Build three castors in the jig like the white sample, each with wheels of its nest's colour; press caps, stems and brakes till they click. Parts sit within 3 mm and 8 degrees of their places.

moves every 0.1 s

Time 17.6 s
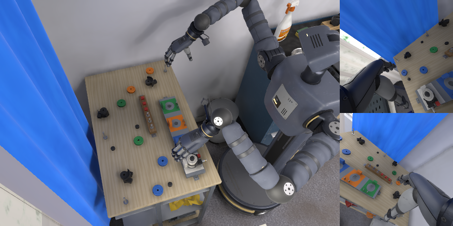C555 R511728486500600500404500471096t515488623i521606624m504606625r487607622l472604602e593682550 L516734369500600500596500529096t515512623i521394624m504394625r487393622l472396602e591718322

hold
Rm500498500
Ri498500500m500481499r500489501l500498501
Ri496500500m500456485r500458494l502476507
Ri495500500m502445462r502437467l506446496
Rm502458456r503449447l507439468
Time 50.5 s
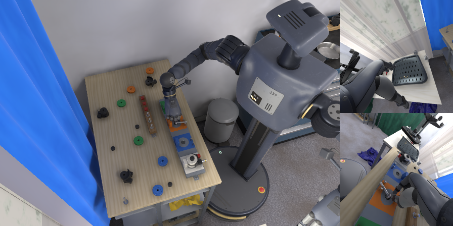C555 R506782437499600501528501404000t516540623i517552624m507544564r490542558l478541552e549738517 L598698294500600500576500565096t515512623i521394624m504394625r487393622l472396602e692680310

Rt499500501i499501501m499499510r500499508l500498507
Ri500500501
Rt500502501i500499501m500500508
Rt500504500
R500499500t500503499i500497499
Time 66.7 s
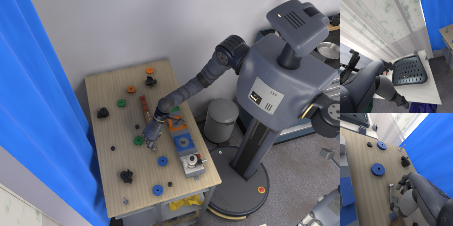C555 R478790408493600503441498419009t518530606i518564608m506543574r490540566l479539560e545759485 L598698294500600500576500565096t515512623i521394624m504394625r487393622l472396602e692680310

R500501501499519499500
R500501502499519499500
R500500502499519499500
R500500501499520499500
R500501501499520499500e511505484
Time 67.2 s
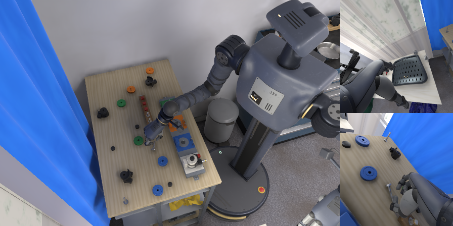C555 R478790408496600503418498442009t518530606i518564608m506543574r490540566l479539560e555764475 L598698294500600500576500565096t515512623i521394624m504394625r487393622l472396602e692680310

R500501501499519499500e502502495
R499500501499519500500e496500499
R499500502499519499500e497501496
R499501502499520499500e497501494
R500501501499520499500e497501493
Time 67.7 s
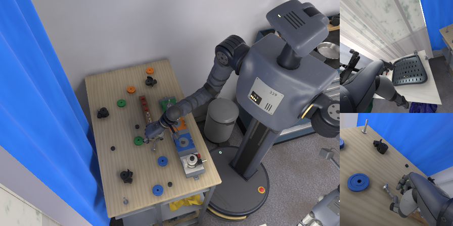C555 R478790409498600502403499475009t518530606i518564608m506543574r490540566l479539560e554765472 L598698294500600500576500565096t515512623i521394624m504394625r487393622l472396602e692680310

R501501500499519499500e493500495
R500501501499517499500e491500497
R499501502499515499500e491500498
R500502503499512499500
R500503504500509500500
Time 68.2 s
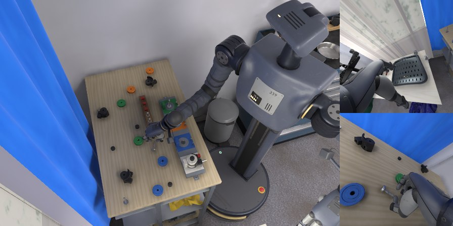C555 R478791410500600500400500505009t518530606i518564608m506543574r490540566l479539560e551765470 L598698294500600500576500565096t515512623i521394624m504394625r487393622l472396602e692680310

R500502502500505500500
R500501501
hold
hold
hold
R501508501
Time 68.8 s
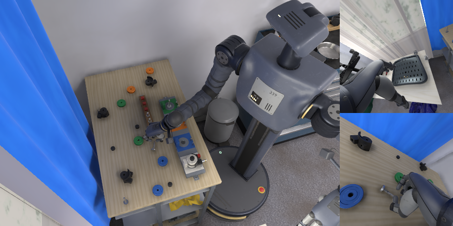C555 R478792410500600500400500509009t518530606i518564608m506543574r490540566l479539560e552765469 L598698294500600500576500565096t515512623i521394624m504394625r487393622l472396602e692680310

R502516501
R502518501
R501515501
R500509500
hold
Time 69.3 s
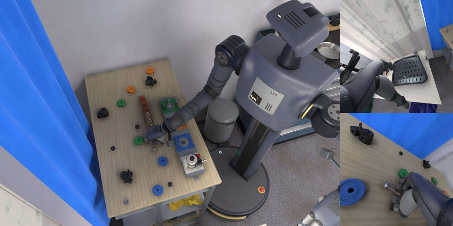C555 R479799411500600500400500509008t518530606i518564608m506543574r490540566l479539560e555765470 L598698294500600500576500565096t515512623i521394624m504394625r487393622l472396602e692680310

hold
Rt500504500i500496500
Ri500495500
Rt500504500
Rt500503500i501496500
Ri501496500
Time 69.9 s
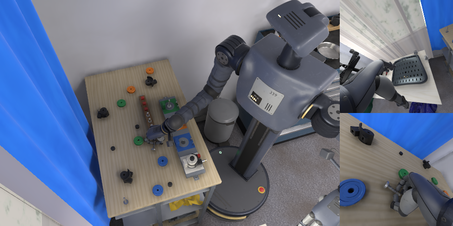C555 R479799411500600500400500509003t518534606i518560607m506543574r490540566l479539560e555765470 L598698294500600500576500565096t515512623i521394624m504394625r487393622l472396602e692680310

Rt500502500i501496500
Rt500502500i500496500
Rt499500500i499500500
Rt500500499i500499499m500500499
Rt500502498i500497499m500500497r500500498l500500498
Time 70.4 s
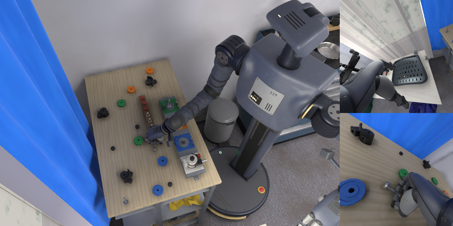C555 R479799411500600500400500509000t517535606i519556607m506543574r490540566l479539560e555765470 L599698294500600500576500565096t515512623i521394624m504394625r487393622l472396602e692680310

Rt501505497i501495498r500500497
R500496500m500500497l501500497
R500491500t501506498i501495498m500500497r500500497e496499501
R500489500m500500497r500500497l501501497e494499501
R500490500502499500500m500500497
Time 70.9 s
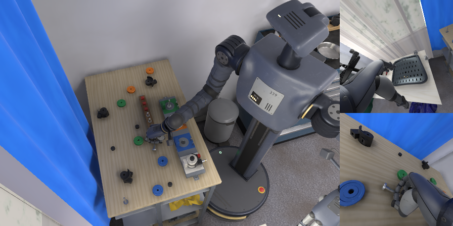C555 R479796411500600500400500509000t518537605i519554607m506543569r490540562l479539556e554765470 L598698294500600500576500565096t515512623i521394624m504394625r487393622l472396602e692680310

R500490499504496500500i501495498m500500497r500500497l500500498
R500490499507492500500i501494497m500500497l500500498
R501488500510489501500t500505498m500500497r500501497l500500498
R501486500512487501500
R502485500513487501500m500501498l500501498
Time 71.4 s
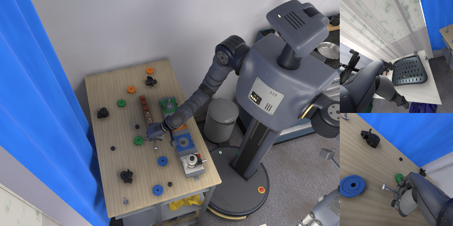C555 R479790411498599515400499494000t518537606i519554608m506543565r491541558l479540553e548764471 L598698294500600500576500565096t515512623i521394624m504394625r487393622l472396602e692680310

R503485501513487501500m500501498r499501499
R504485502512486501500
R505486504512486501500
R506489504512486503500m500501499r500501499l500501499
R506491503511487506500
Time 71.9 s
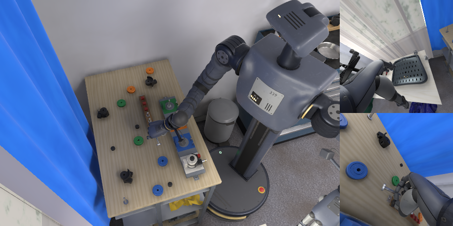C555 R481783413490594534404500471000t518537606i519554608m506544563r490542557l478541551e540762474 L598698294500600500576500565096t515512623i521394624m504394625r487393622l472396602e692680310

R506492504511487507500
R507492505511486507500
R509493506511486507500
R509493508510487507500
R510493509510487507500
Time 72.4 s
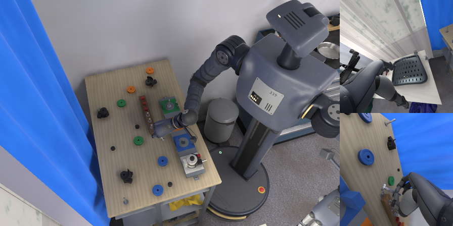C555 R484778416466581547416497446000t518537606i519554608m506545562r490542556l478542551e538758483 L598698294500600500576500565096t515512623i521394624m504394625r487393622l472396602e692680310

R510493509511487507500e493488521
R511494510511487507500e492487522
R510494510511486507500
R511494510511486507500
R510493510510487507500
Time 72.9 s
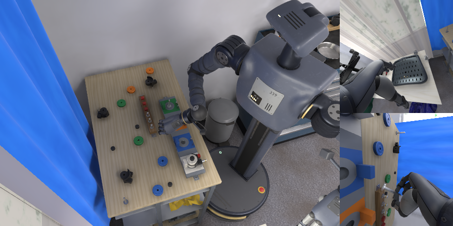C555 R489774421445567551431499427000t518537606i519554608m506545562r490542556l478542551e534751495 L598698294500600500576500565096t515512623i521394624m504394625r487393622l472396602e692680310

R510494511508487509500
R510494511507487511500
R510495511506487512500
R510496510505487512500
R509497510504487512500
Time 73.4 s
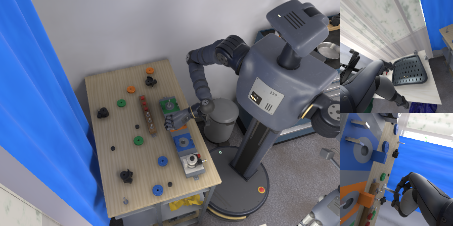C555 R493770426423547543451499413000t518537606i519554608m506545562r490542556l478542551e533741507 L598698294500600500576500565096t515512623i521394624m504394625r487393622l472396602e692680310

R508497510504487512500
R508498510505487512500
R508500509505486512500
R507500509504486512500
R506500509504487512500
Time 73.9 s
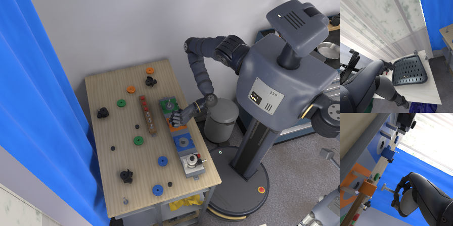C555 R497768430406525524475498403000t517537606i519554608m506545562r490542556l478542551e529729517 L598698294500600500576500565096t515512623i521394624m504394625r487393622l472396602e692680310

R506502508504487512500
R506504508504487512500
R509510512504488511500
R511516515503491509500
R508520511501494506500
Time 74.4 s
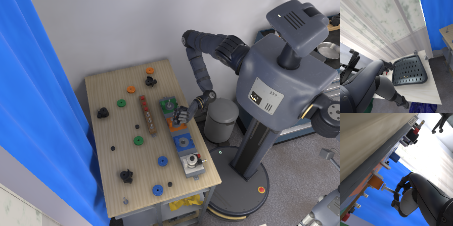C555 R502772436400502501499503400000t517537606i519554608m506545562r490542556l478542551e527721520 L598698294500600500576500565096t515512623i521394624m504394625r487393622l472396602e692680310

R504519505500497503500
R500514501500499501500
R498507500
hold
hold
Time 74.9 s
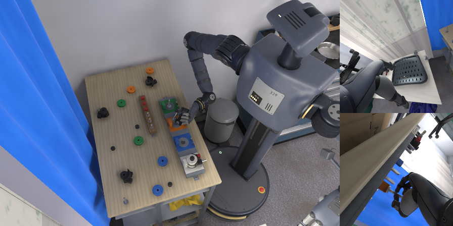C555 R503777437400498497503503400000t517536606i519554607m506545562r490542556l478542551e529724520 L599698294500600500576500565096t515512623i521394624m504394625r487393622l472396602e692680310

hold
hold
R503500501
R508499503
R508500503501500498500
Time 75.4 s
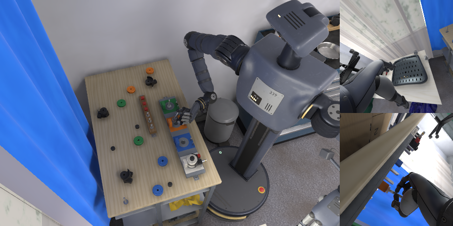C555 R505777438400499498502503400000t517536606i519554607m506545562r490542556l478542551e530724520 L598698294500600500576500565096t515512623i521394624m504394625r487393622l472396602e692680310

R505501501501500496500
R502502500502501492500
R499502499503501489500
R497503498504500487500
R497504498504501486500
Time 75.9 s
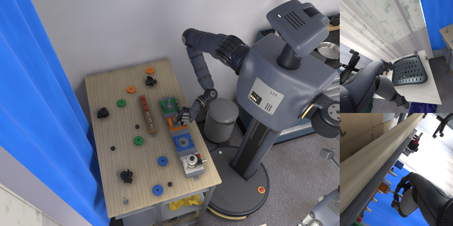C555 R505779438402517499503508400000t517536606i519554608m506545562r490542556l478542551e527720521 L598698294500600500576500565096t515512623i521394624m504394625r487393622l472396602e692680310

R497504498504501486500
R497504499504501486500
R497504499504500486500
R497503498503500487500
R498502498503501490500
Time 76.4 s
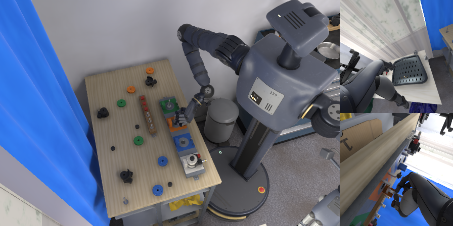C555 R504782437408539502504513401000t517536606i519554608m506545562r490542556l478542551e521713521 L598698294500600500576500565096t515512623i521394624m504394625r487393622l472396602e692680310

R499502499502501493500
R500501500501500496500t502506497r500501500
hold
hold
R499500500
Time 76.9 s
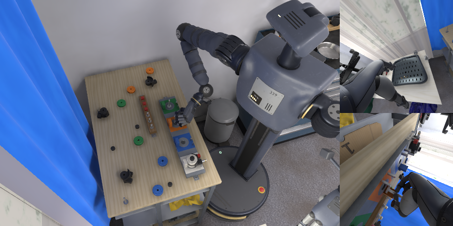C555 R504783437411545503504515401000t518536606i519554607m506545562r490543556l478542551e520711521 L598698294500600500576500565096t515512623i521394624m504394625r487393622l472396602e692680310

hold
hold
hold
R501502500500500498500
R501504500499500496500
R501504500499501496500
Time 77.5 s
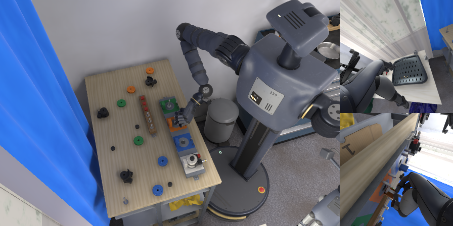C555 R504784437412548503505514401000t518536606i519554607m506545562r490543556l478542551e519711521 L598698294500600500576500565096t515512623i521394624m504394625r487393622l472396602e692680310

R500505500
R500505499499500499500
R499505500
R498503500
R498502499
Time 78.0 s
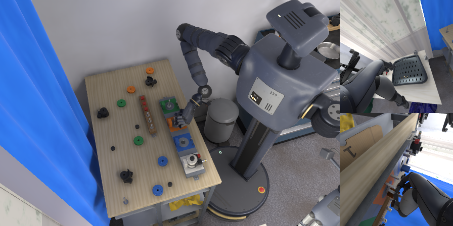C555 R504786437413550503505513401000t518536606i519554607m506545562r490543556l478542551e520712521 L598698294500600500576500565096t515512623i521394624m504394625r487393622l472396602e692680310

R499502499500500502500
R501502500499500505500
R503502501498500508500e506510500
R504502501497500509500
R503502501497500509500
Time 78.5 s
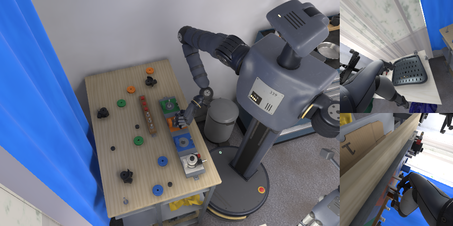C555 R504787436409541501503511401000t519536606i519554607m506545562r490543556l478542551e522716520 L598698294500600500576500565096t515512623i521394624m504394625r487393622l472396602e692680310

R502502501498500507500
R501502501
hold
R500501500500500500500
hold
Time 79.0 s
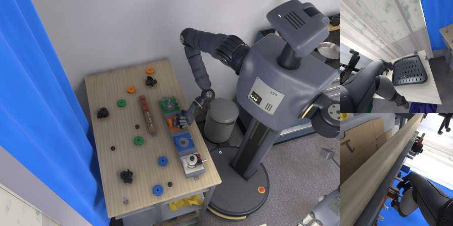C555 R505787437406535501503509400000t518536606i519554607m506545562r490543556l478542551e525719520 L599698294500600500576500565096t515512623i521394624m504394625r487393622l472396602e692680310

R499500500t500505498i501495497
Rt500502499i500498499
Rt500499500i500501500
Rt500498500i500502500
Rt500496500i499504500
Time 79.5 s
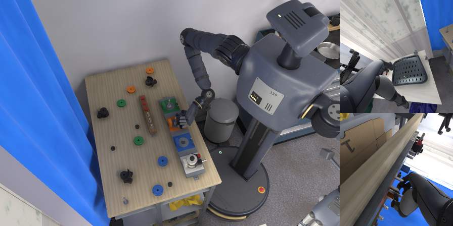C555 R505787437406535501503509400000t518536606i519555607m506545562r490543556l478542551e525719520 L599698294500600500576500565096t515512623i521394624m504394625r487393622l472396602e692680310

Rt500495500i499505500
R500500500t500493500i499508500m500499505r500498503l500498504
Rt499496500m500499506r500497504l500499503
Rm500500506r500498506l501498506
Ri500502500m500500506l501499503
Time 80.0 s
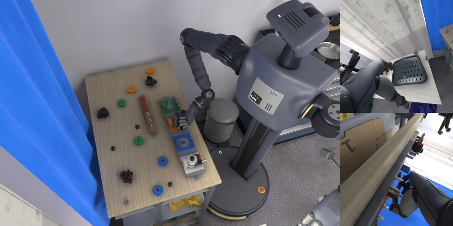C555 R505787437406535501503509400010t518529606i518564608m506544568r490540560l478540554e525719520 L598698294500600500576500565096t515512623i521394624m504394625r487393622l472396602e692680310

R501499500m500500505l500500502
R503493502m500499505r500500502l500500502
R505485503r500500502
R505479503r500500502
R504476503r500500502l500500502
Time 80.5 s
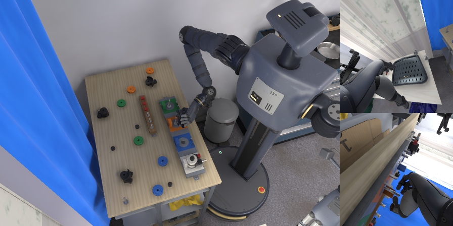C555 R506783437406535501503509400010t517529606i518565608m506544574r490540564l478539558e523715521 L598698294500600500576500565096t515512623i521394624m504394625r487393622l472396602e692680310

R503479502
R502484501
R501492501
hold
hold
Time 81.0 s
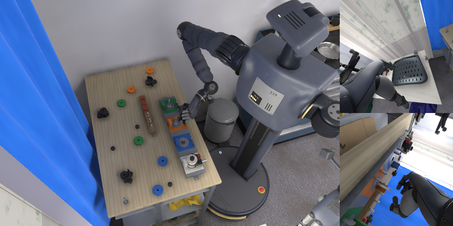C555 R507775438406535501503509400010t517529606i518565608m506544574r490540566l478540560e520710522 L598698294500600500576500565096t515512623i521394624m504394625r487393622l472396602e692680310

R500500500
hold
Rt501498504i499504506
Rt501487514i497516515
Rt500472518i497531517
Rt499465512i499534509
Rt498472503
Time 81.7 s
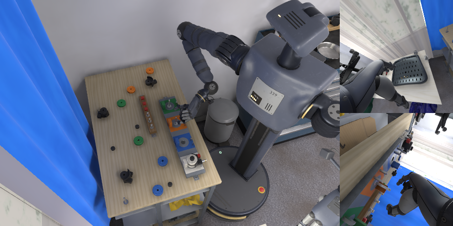C555 R507775438406535501503509400042t518509623i514590626m506544574r490540566l478540560e521710522 L598698294500600500576500565096t515512623i521394624m504394625r487393622l472396602e692680310

Rt498485499i501510498
Rt498494499
hold
R499499499t500504501i500496501
R495493493500501498500t500512501i500488502
R491488485500503495500t500516501i500488501
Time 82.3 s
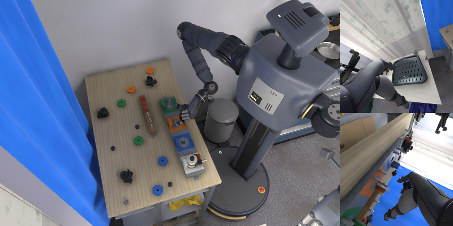C555 R507774438406535501503509400067t515490624i515602625m506544574r490540566l478540560e520710522 L598698294500600500576500565096t515512623i521394624m504394625r487393622l472396602e692680310

R487488476499505492500t500513500i500492499
R484492471497507490500t500512500
R482495469496509488500t500513500i500492499
R481497468496510486500t500514500i500487500
R478498463496510485500t500511500i500487500
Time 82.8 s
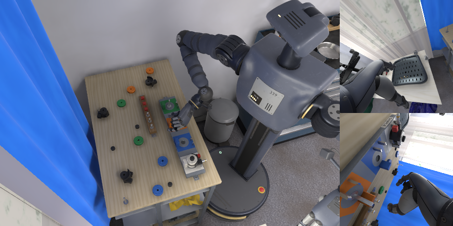C555 R498770423416553512489505401034t515515624i515584625m506544574r490540566l478540560e520721516 L598698294500600500576500565096t515512623i521394624m504394625r487393622l472396602e692680310

R474499457496510485500t500509500i500488500e492541463
R472500452496510484500t500508500i500488500e489541453
R472500451496510484500t500508500i500489500e488536448
R472500452496510485500t500502499i500496499m500500499e488530445
R472500453496510485500t500501500i500498500m499500500e488524444
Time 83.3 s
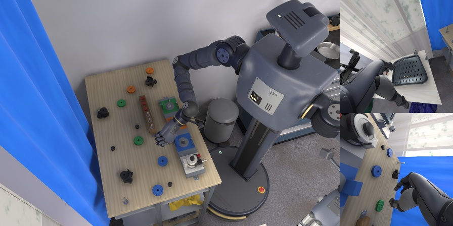C555 R485771401435573521474504404014t515526625i515567625m506544574r490540566l478540560e514741491 L598698294500600500576500565096t515512623i521394624m504394625r487393622l472396602e692680310

R472499453494510485500t500501500i500498500m499500500e489517444
R472499453493510486500t500506499i500494499m500500499r500500499l501500499e491512446
R472500453492510487500t500501500i499500500m501500500r500500501l501500500e493508449
R471501454491510488500t500504499i500496499m500500499r500500499l500500499e494504451
R471501454490511488500t500498501i500503501m500500501r500500501l500500501e495500452
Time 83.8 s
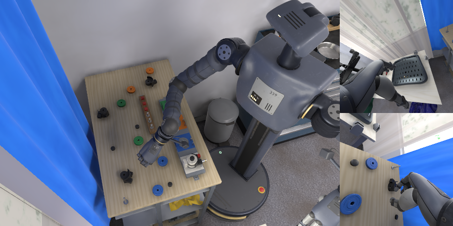C555 R471771376461590521457502410010t515529624i515564625m506543573r490540566l479540559e509747461 L598698294500600500576500565096t515512623i521394624m504394625r487393622l472396602e692680310

R471501455490511488500t500503500i500497500r499500500l500499500
R471501456490510488500t500507499i501494499m500500498r500500498l500500498
R472502458490510488500t500499500i500501500m500500501r500500501l500499500
R476502464490511489500m500500501r500500501l500500501
R479503470491511489500i499505501
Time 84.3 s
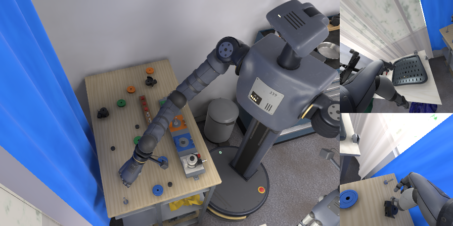C555 R457772351487599510440500420006t515532624i516562625m506543573r490540565l479539559e507743437 L598698294500600500576500565096t515512623i521394624m504394625r487393622l472396602e692680310

R481504473492509491500
R482505475494506494500
R485507479497504497500
R489509485
R494507492
